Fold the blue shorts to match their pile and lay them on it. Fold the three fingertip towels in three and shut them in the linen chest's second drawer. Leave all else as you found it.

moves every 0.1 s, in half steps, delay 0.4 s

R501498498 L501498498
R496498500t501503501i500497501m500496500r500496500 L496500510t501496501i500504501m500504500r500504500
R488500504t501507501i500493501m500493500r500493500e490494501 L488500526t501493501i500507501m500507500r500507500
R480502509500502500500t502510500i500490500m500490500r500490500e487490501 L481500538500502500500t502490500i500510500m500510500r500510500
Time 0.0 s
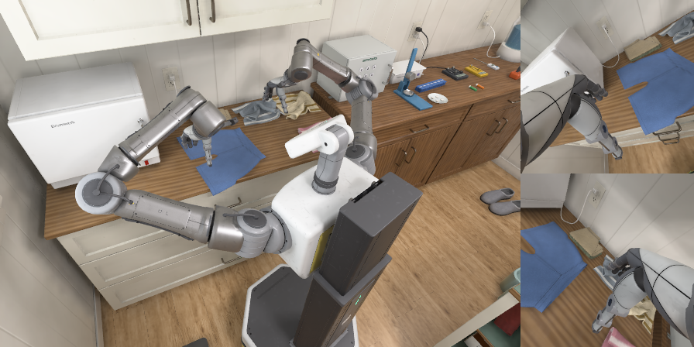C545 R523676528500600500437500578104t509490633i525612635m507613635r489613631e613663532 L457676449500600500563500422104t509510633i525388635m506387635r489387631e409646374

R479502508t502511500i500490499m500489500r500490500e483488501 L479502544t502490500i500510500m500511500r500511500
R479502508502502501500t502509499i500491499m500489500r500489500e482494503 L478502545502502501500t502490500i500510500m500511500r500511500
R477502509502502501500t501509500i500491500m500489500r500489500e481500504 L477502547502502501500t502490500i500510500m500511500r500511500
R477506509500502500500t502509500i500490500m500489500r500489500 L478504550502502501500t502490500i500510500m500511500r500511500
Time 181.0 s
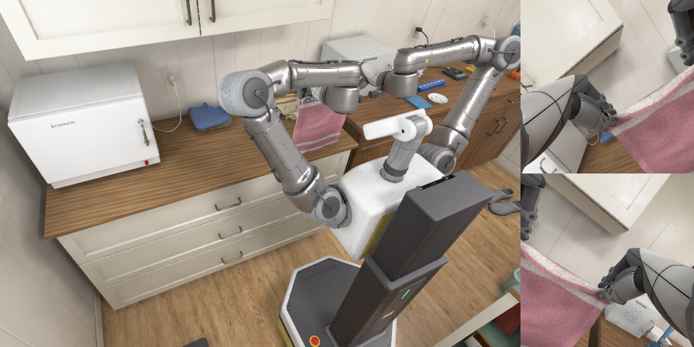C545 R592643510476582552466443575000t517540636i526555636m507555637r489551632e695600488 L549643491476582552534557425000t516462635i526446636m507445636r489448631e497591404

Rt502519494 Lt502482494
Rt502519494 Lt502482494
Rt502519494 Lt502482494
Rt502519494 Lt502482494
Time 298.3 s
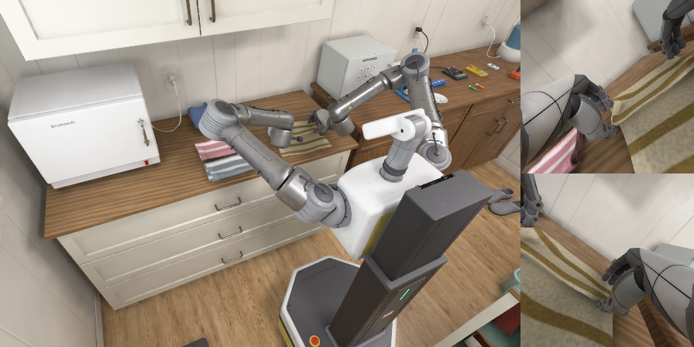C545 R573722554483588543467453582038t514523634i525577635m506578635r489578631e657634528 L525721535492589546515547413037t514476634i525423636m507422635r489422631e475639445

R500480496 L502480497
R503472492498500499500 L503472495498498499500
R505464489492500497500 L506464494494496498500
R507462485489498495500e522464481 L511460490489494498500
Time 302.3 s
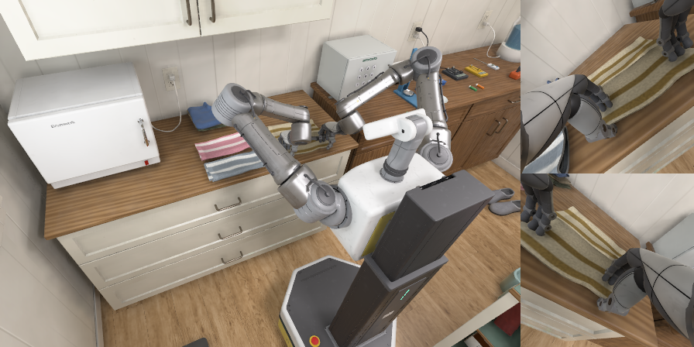C545 R585726527497600507463492593036t514525634i525577635m506578635r489578631e662627525 L541726511498600508528508404036t514475634i525423636m507422635r489422631e485629451

Ri500495500m500496500r500496500 Li500506500m500506500r500505500
Rt501505500i500494500m500496500r500496500 Lt501493500i500506500m500506500r500505500
Ri500494500m500496500r500496500 Lt501492500i500506500m500506500r500505500
Rt501506500i500494500m500496500r500496500 Lt502491499i500506499m500506499r500505500
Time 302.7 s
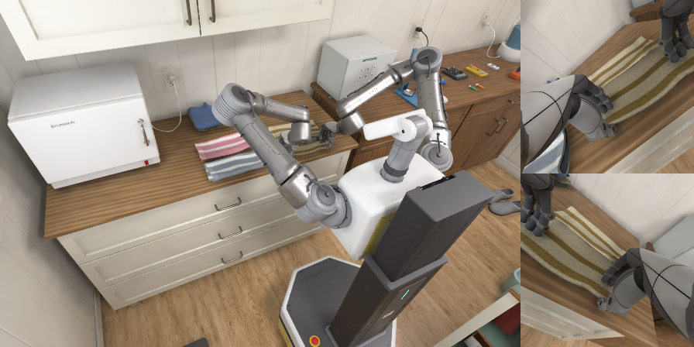C545 R585726527497600507463492593031t514526634i525572636m506573635r489573631e662627525 L541726511498600508528508404029t515474635i525429636m507428636r489427631e485629451

Rt501507500i500494500m500496501r500496500 Lt502490499i500507500m500506500r500505500
Ri500493500m500496501r500496500 Lt502490499i500506500m500506500r500505500
Rt501508499i500493499m500495500r500496500 Li499506500m500505500r500505500
Rt501509499i500492499m500494499r500496500 Lt501493500i499507499m500506500r500505500
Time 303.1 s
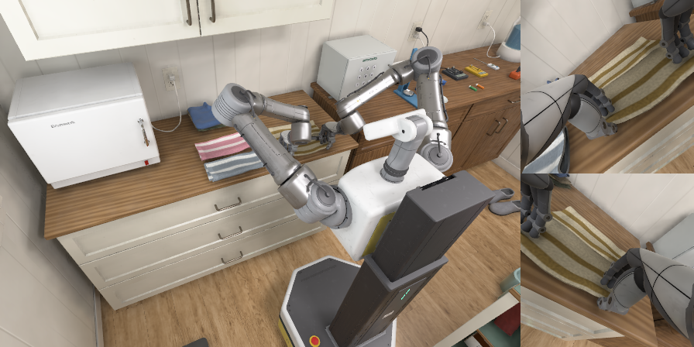C545 R585726527497600507463492593024t515526634i525565636m506568635r489567631e662627525 L541726511498600508528508404019t515472636i525437636m507436636r489435631e485629451

Ri500493499m500494500r500496500 Lt501493500m500506500r500505500
Rt501507500i500494499m500495500r500496500 Lt501492499m500506499r500505500
Rt501507500m500495500r500496500 Lt501493498m499503499r500506500
Rt501507500m500495500r500496500 Lt502487496i499506498m499504498
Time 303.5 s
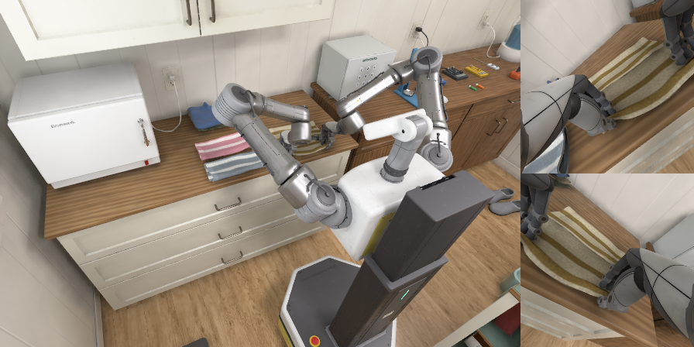C545 R585726527497600507463492593016t515529635i525559636m506563636r489563631e662627524 L541726512498600508528508404005t516464635i525443636m507442636r489440631e485629451

Rt502509499m500495500r500496500 Lt502482494i498509496m499506497
Rt502510499m500496500r500495500 Lt502480494i498509496
Rt501507499m500499500r500496500 Lt502481494
Rt502511497i499495498m500497498 Lt502481494
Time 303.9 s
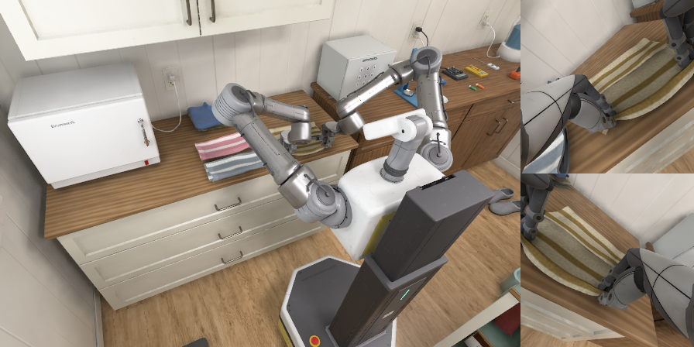C545 R585726527497600507463492593004t516534635i525553635m506556635r489557631e662627525 L541726512498600508528509405002t516463636i525446636m507445636r489447632e485629451

Rt502516495i498492497m500495498 Lt502481494
Rt502519494i497491496m499494497 Lt502481494
Rt502519494 Lt502481494
Rt502519494 Lt502481494
